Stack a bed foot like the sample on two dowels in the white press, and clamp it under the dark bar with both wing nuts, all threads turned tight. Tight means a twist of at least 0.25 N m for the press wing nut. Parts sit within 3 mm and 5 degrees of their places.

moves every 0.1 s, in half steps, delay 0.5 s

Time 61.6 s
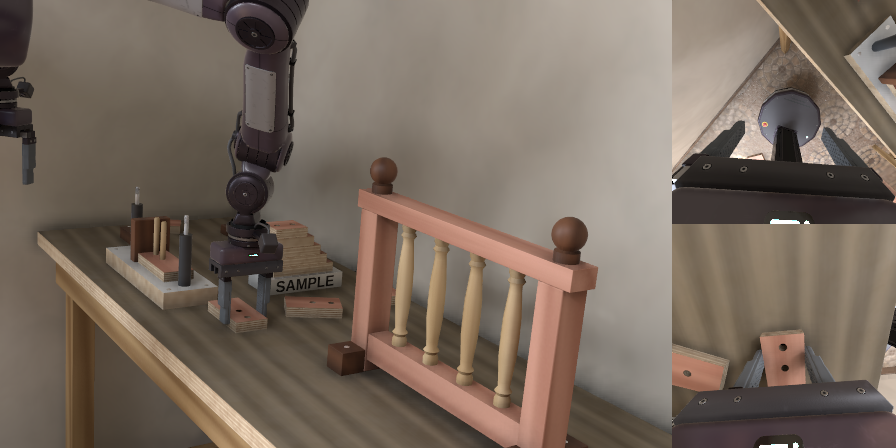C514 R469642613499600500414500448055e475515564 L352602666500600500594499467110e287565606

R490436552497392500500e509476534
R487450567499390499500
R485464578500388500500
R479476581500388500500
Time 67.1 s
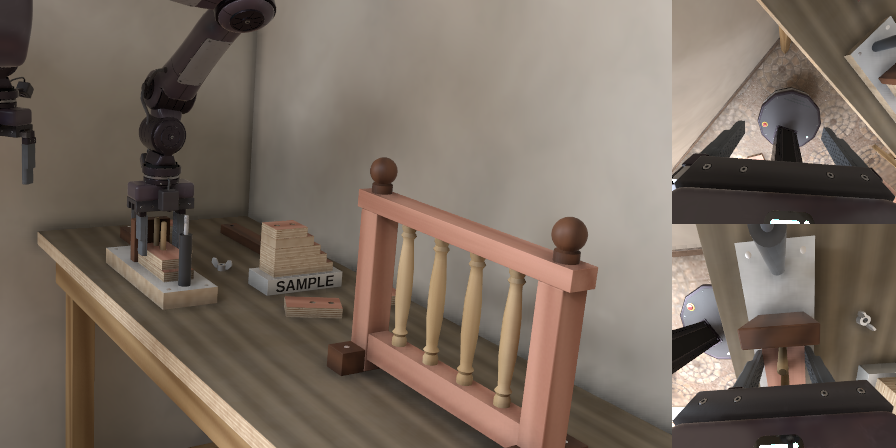C514 R426630661500600500584500554057e461512618 L352602666501600500594499467110e287565605

R500466497500514500500e508478494
R503430494501532501503
R521404482500556500500
R541400465500576500504
R571432443500588500500
R596474426500594500500
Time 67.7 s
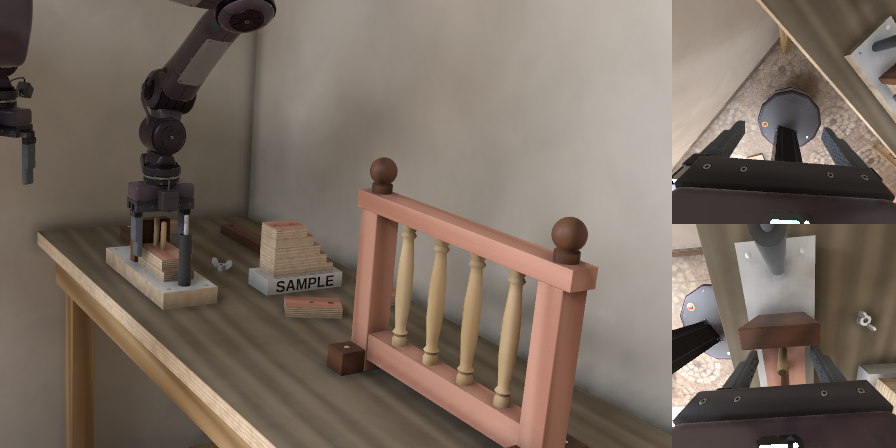C514 R426629661500600500585500553074e461512618 L352602666501600500594499467110e287565605

R609508422499598501500e532502388
R612526428499598501504e520506401
R616532440499598499500
R620532456499596499500
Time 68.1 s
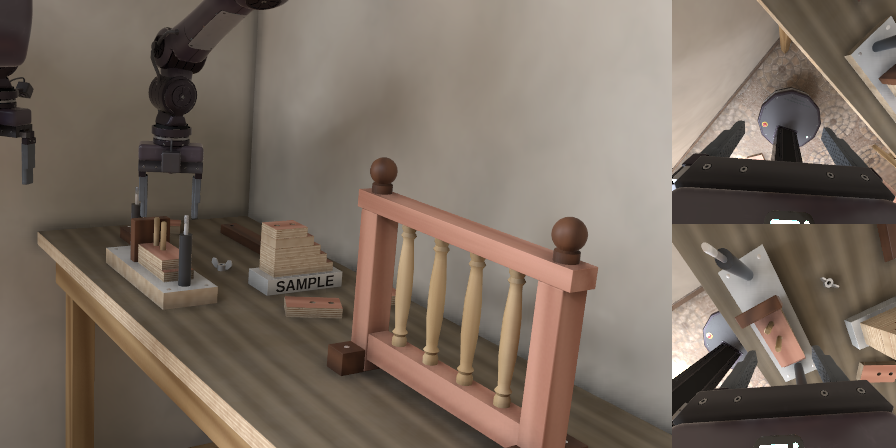C514 R432609656500600501600500509078e469503608 L352602666501600500594499467110e287565605

R626532470500590500500
R627534480500582500503
R624538488499564499500
R612542493499542499500
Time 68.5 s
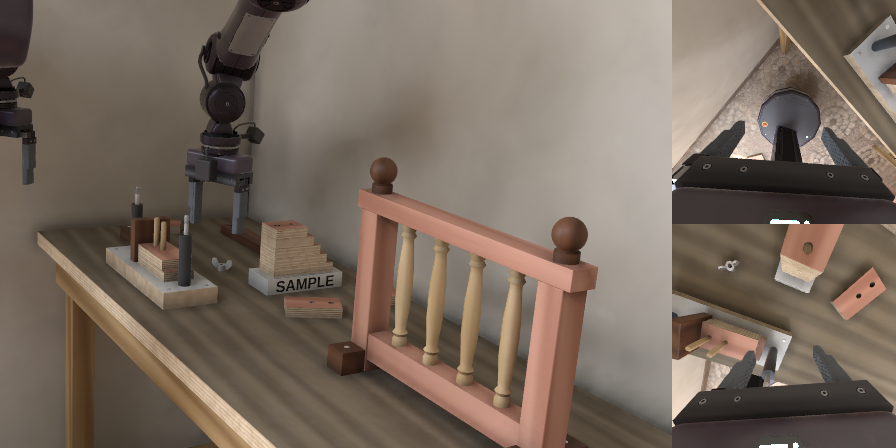C514 R456612640499600500579501439082e476503583 L352602666500600500594499467110e287565605

R582542497500522497500e494520540
R548540497
R518524499
R503506497
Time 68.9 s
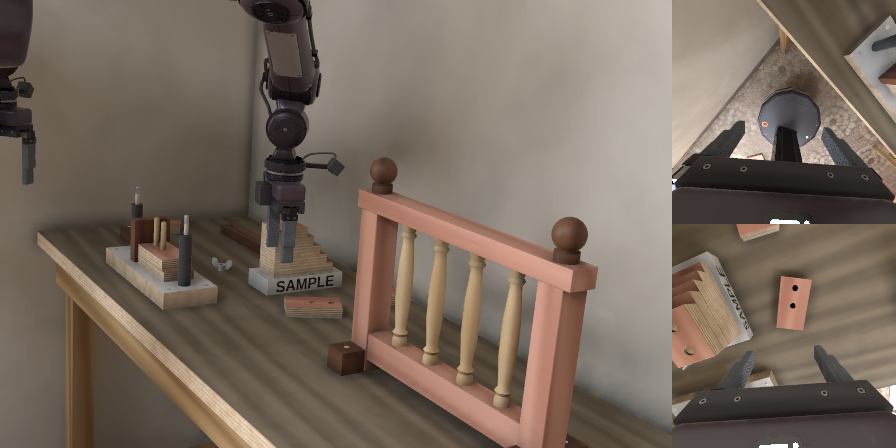C514 R485620634499600500525500403085e477506574 L352602666501600500594499467110e287565605

hold
hold
hold
hold
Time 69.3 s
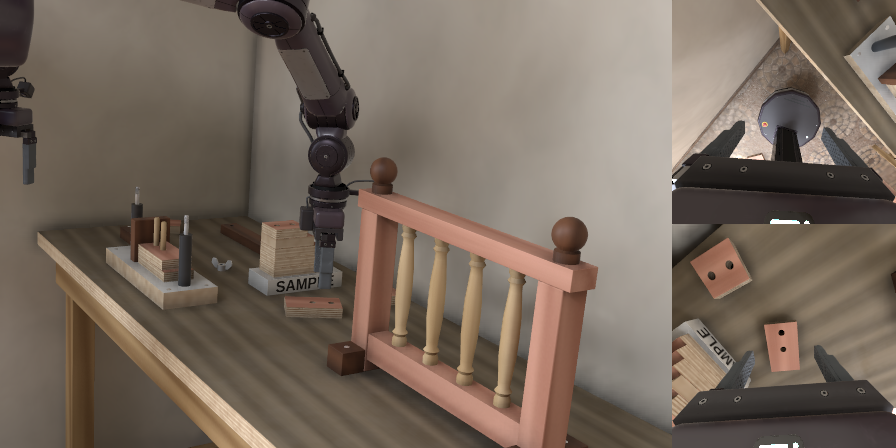C514 R501629633500600500510500401085e476511581 L352602666500600500594499467110e287565605

R496498501
hold
hold
hold
R497516503
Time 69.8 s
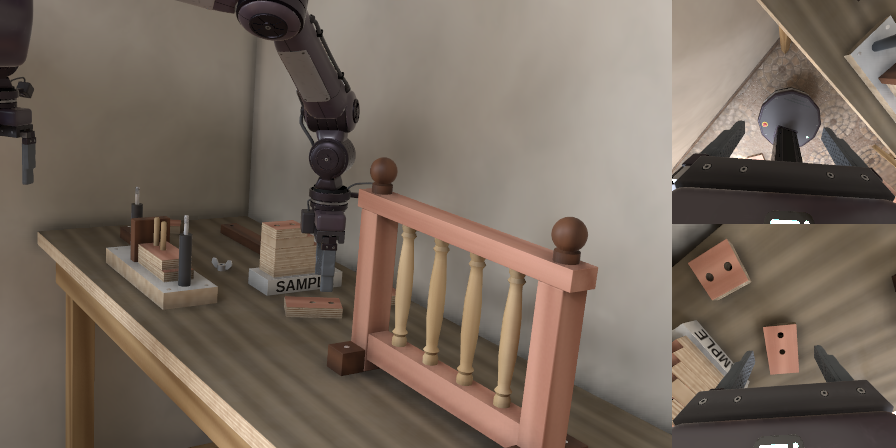C514 R501629633500600500511500401085e476512581 L352602666500600500594499467110e287565605

R499532507
R499540504
R497538503501498501460
R497534500501498501460
R499524499501500499460
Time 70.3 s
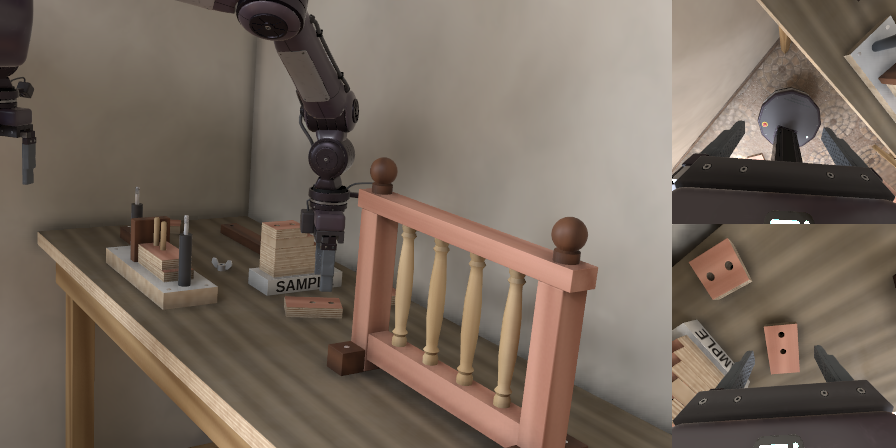C514 R501629633500600500511500401085e476512582 L352602666500600500594499467110e287565605

R496512499
hold
R497498500500500500460
R497498500500500500460
